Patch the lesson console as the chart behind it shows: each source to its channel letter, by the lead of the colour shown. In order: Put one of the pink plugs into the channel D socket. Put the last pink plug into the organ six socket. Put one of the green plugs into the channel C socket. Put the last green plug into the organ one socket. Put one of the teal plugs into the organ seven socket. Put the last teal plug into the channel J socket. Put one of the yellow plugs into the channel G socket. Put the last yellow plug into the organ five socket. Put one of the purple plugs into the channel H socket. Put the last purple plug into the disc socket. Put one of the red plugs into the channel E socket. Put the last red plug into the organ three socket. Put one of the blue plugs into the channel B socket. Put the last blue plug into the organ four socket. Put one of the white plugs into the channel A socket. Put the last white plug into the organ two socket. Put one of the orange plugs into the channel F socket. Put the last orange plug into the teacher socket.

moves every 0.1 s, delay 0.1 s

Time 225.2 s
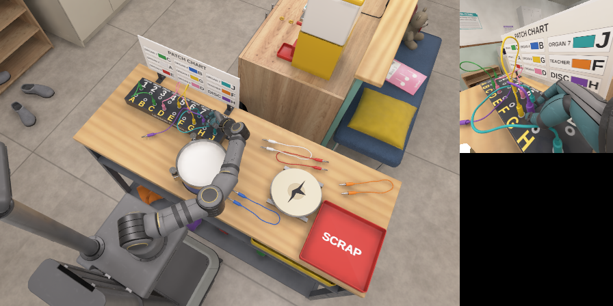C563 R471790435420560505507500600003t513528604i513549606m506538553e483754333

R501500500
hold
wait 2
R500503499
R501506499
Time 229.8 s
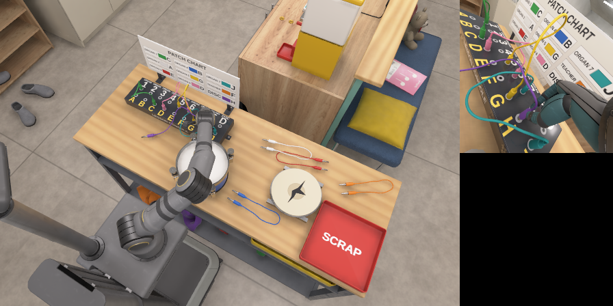C563 R470791435490600501507500600000t513530604i513548605m505537562e472721334

R500516499t503523489i505478489m500500497
R500520499t503523489
R500523499i504479489m500500497
R500524499
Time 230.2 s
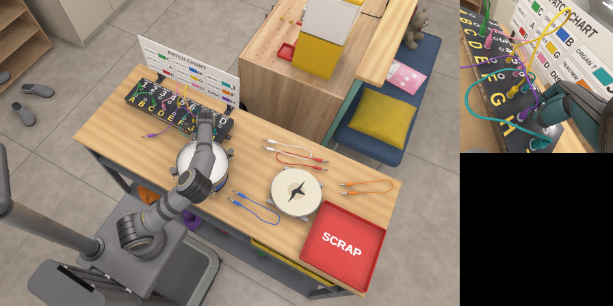C563 R471794435490600502507499600000t512533603i514546604m505537559e472721335

R499518499m500500497
hold
hold
Rt504521491i504480490m500500498
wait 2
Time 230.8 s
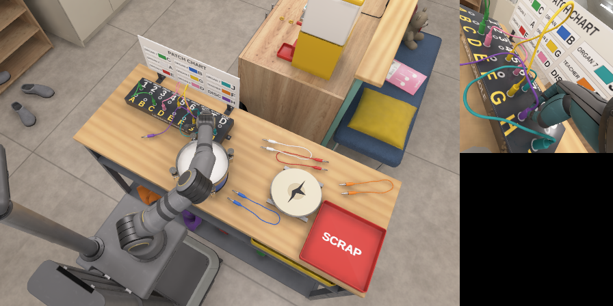C563 R471795436490599503507498600000t512533603i514545604m505537555e472722335

R499508499t504521491i504482491m500500498
R499501498t504520491
R499499499t503513495i502488495m500500501
R499498499t501499499i500501499m500500504
R499495499t501490501i499510501m500500508
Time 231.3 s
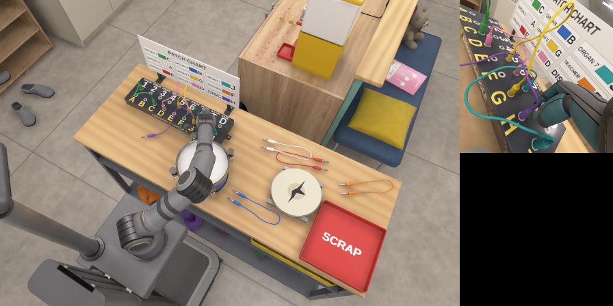C563 R471795435490600501507499600000t512533603i514546604m505537554e472722335

R499491500t501488502i499511501
R500483500t501488501i499511501m500500504
R501476500t500495501i499504501m500500502
R501470499i500501500
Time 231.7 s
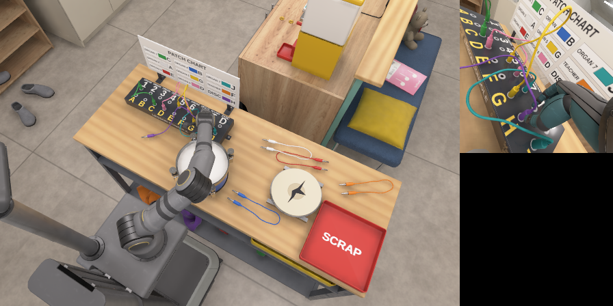C563 R470792435490600501507500600012t513523604i513557605m505537561e472721334

R501468499i500499500
R501476499t500501500
hold
hold
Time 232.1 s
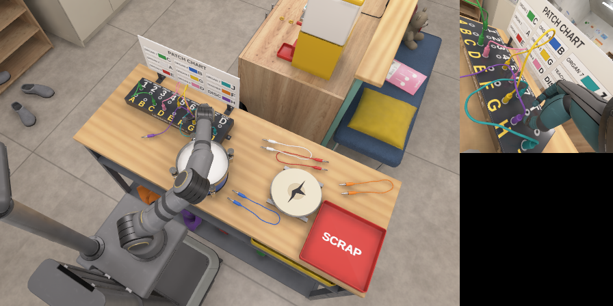C563 R470783435490600501507500600014t513521605i513558605m505537562e470718333

hold
hold
R499495491e502497490
R498489481
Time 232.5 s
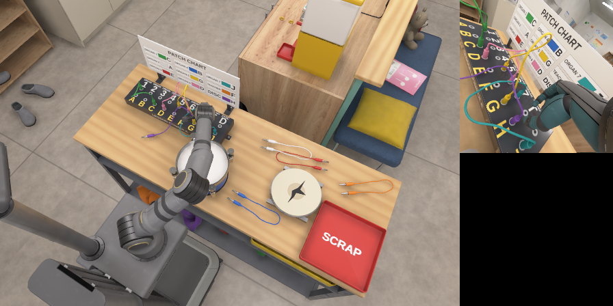C563 R471782435490599501507500600013t513521605i513558605m505537562e470717332

R496479472500499502500
R492470470500497504500
R486461476500495507500
R478457485500493510500
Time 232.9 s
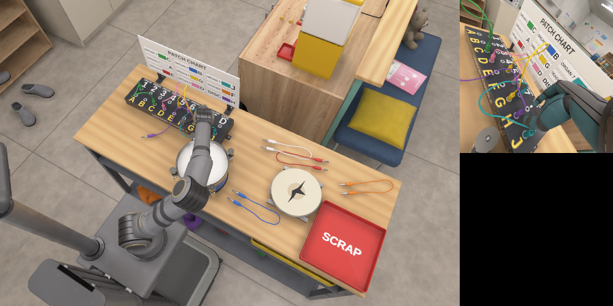C563 R469775427488599501506500600013t513521605i513558605m505537562e471714325

R467460496500493512500
R457467505500492513500
R445478511500493512500
R437489514500493510500e496501518
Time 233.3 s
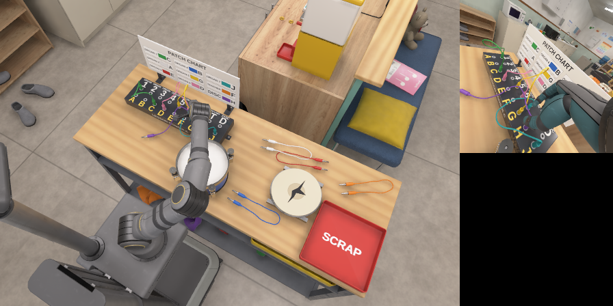C563 R458762425476597500498500600013t513521605i513558605m505537562e470712321

R433497515499494509500e493501521
R433504514499495508500e493502523
R441514513499495508500e494504523
R450526511500496507500e497509523
